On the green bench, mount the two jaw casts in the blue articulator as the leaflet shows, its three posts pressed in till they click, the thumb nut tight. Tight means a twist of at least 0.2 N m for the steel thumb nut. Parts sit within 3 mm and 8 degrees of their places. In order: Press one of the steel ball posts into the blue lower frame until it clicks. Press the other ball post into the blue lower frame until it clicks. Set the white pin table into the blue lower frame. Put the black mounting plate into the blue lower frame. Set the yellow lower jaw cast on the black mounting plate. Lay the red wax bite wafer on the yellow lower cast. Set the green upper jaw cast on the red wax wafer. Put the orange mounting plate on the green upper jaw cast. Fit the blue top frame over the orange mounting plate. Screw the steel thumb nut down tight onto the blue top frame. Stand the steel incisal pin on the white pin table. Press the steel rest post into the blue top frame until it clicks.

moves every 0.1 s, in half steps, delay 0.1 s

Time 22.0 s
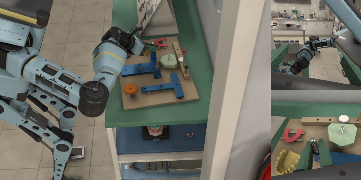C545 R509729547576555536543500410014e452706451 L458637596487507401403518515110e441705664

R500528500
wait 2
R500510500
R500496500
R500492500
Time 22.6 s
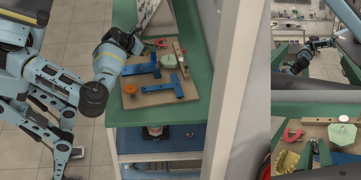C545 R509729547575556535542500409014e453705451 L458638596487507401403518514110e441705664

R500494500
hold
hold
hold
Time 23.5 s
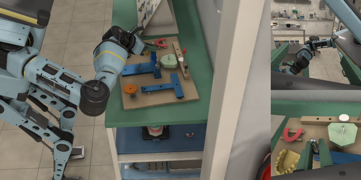C545 R509729547574557535543500410025e453705451 L458637596487507401403518514110e441705664

hold
hold
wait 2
R500488500
R500472500
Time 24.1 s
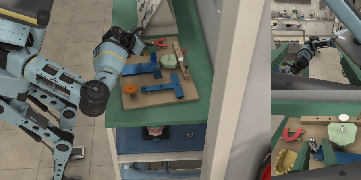C545 R509728547574557535543500410025e453705451 L458637596487507401403518515110e441705664

R502446499
R509428497501504502500
R538444488500516506500
R568482477497526510511
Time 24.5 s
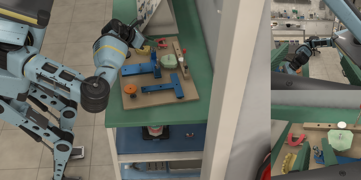C545 R511717546574558534540501408025e456698453 L458637596487507401403518515110e441705664

R585518470496532512500
R588540467497536514500
R586554466496536512500
R578562469496534512500
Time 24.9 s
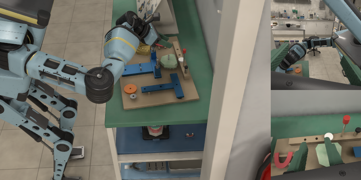C545 R531723539574567511514502401036e459698462 L458637596487507401403518515110e441705664

R554562478498524507500
R528556490499512503500
R509534495
R502510499
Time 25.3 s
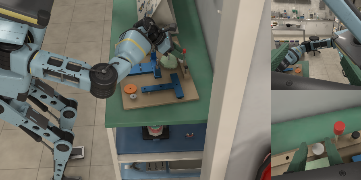C545 R539734536572570502502501400036e460701467 L458637596487507401403518515110e441705664

hold
R500502500
hold
R500506500
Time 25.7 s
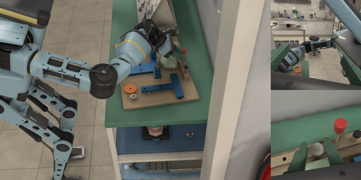C545 R539734536572570502502501400036e460701467 L458637596487507401403518514110e441705664

R500510500
R500512500501502502500
R500512500
R500508500500500500500
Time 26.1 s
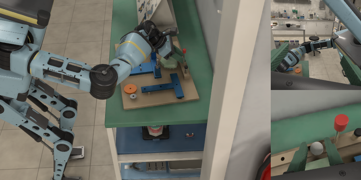C545 R539737536571570502501501400036e460702468 L458637596487507401403518515110e441705664

R500504500
hold
R500500500500500500464
hold
hold
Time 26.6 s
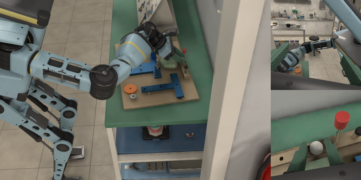C545 R539737536571570502502501400028e460703468 L458637596487507401403518515110e441705664

R500500500
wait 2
R500488500
R498472501
R487450499500498500500
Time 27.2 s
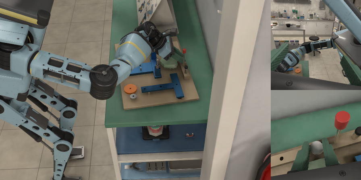C545 R539734536572570502502501400026e460701468 L458637596487507401403518515110e441705664

R469438497498494501500
R442444494500488500500
R416464493500484500500e485484444
R402486489500482500500
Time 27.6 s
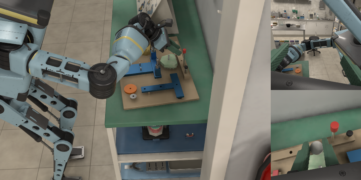C545 R530724535572569506508501400026e459697459 L458637597487507401403518515110e441705664

R398502491501480502500
R400516490501480502500
R400520490498482501500
R400526490498482501500
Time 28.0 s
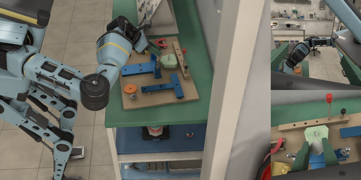C545 R508724533570569516522501402026e453699447 L458637596487507401403518514110e441705664

R401532492501482502500
R403536491501482502500
R409538491501482502500
R429536492500486500500
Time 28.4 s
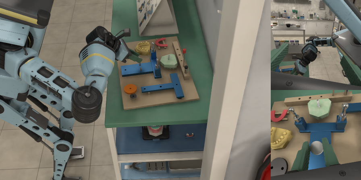C545 R487731531568569525535500406026e445703439 L458637596487507401403518514110e441705664

R451530495500490500500
R474518499
hold
hold
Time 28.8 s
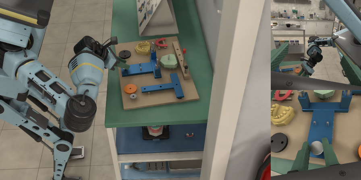C545 R478736530566569530541500409026e442706436 L458637596487507401403518514110e441705664

hold
R499502498
R499506498
R500508500
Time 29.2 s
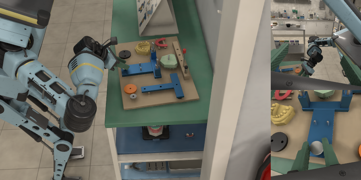C545 R478737530566569529541500409026e442706436 L458637596487507401403518515110e441705664

R503510501
R500512500
R500512500
R500510500
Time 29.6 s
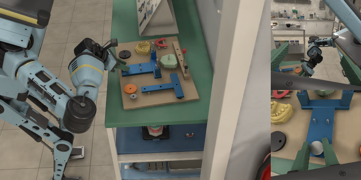C545 R479739530566569529540500409026e442707436 L458637596487507401403518514110e441705664

R500506500
hold
hold
hold
R500500500500500500511
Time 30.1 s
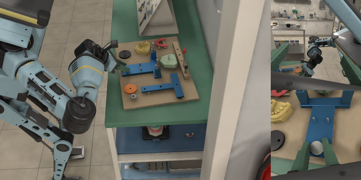C545 R479740530566569529541500409026e441708436 L458637596487507401403518514110e441705664

hold
hold
hold
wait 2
R500488500
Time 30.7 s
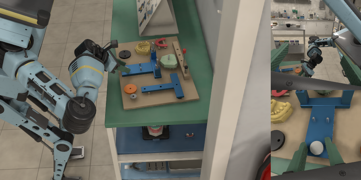C545 R478740530566569529540500409037e441708436 L458637596487507401403518515110e441705664

R500474500
R499454503
R499436509
R499424522499498498500
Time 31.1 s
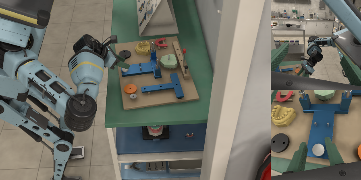C545 R478730531566569530541500409037e444703437 L458637596487507401403518515110e441705664

R501426538500498496531
R500456562502498495500
R498490580502496495500
R498526580502496495500
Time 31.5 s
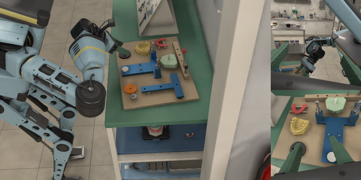C545 R478721543567567532543500410068e454700450 L458637596487507401403518515110e441705664

R497550573502496495500
R497564561502496495500
R497568548502498495500
R497562531503498497500
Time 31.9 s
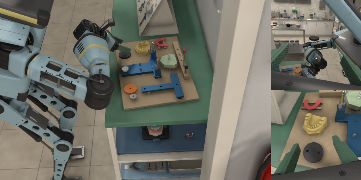C545 R477733557569564534544500410068e456709462 L458637596487507401403518515110e441705664

R497548516
R500526504
hold
hold
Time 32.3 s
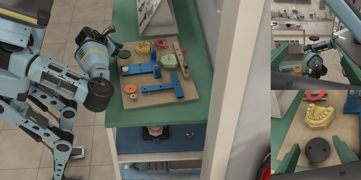C545 R477740559569563535545500411068e454713463 L458637596487507401403518514110e441705664

hold
R500506500500496500500
R500510500500492500500
R500512500500494500500
R498512501
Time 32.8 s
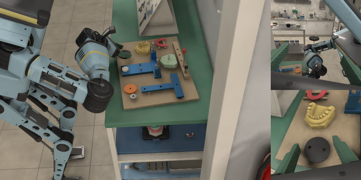C545 R477741559568563537548500412068e454713461 L458637596487507401403518514110e441705664

R498508501
R500504500
hold
R500500500500500500460
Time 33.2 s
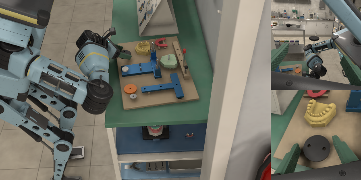C545 R477742559568563538548500413068e453714461 L458637596487507401403518514110e441705664

R500500500500500500460
R500500500500500500460
R500500500500500500460
R500500500500500500490
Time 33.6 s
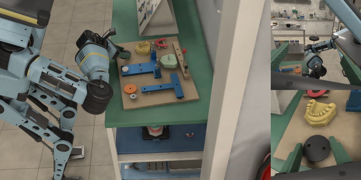C545 R477743559568563538548500413054e453714461 L458637596487507401403518515110e441705664

R500500500500500500490
R500500500500500500490
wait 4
R500488500
R503476497
R515468477
R530466455500502500500
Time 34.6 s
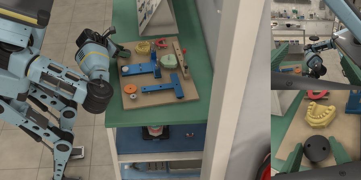C545 R478739558568563538549500413054e454711459 L458637597487507401403518514110e441705664

R542472435
R547480425500504500500
R548488422
R547494425500504500500
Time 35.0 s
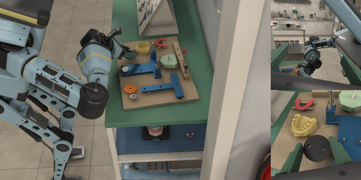C545 R488734542569563536547500411054e449704444 L458637596487507401403518514110e441705664

R539502439
R526506456
R513506478
hold
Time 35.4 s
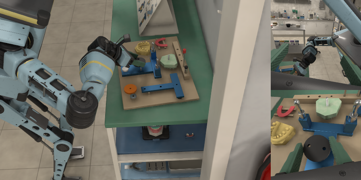C545 R494734532569563535545500411054e443702435 L458637596487507401403518514110e441705664

hold
R500500500
hold
R500504500
R500508500
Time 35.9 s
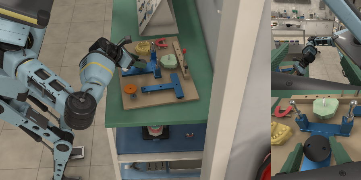C545 R494735532569563535545500411054e443702435 L458637596487507401403518515110e441705664

R500510500
R500508500
R500508500
R500508500
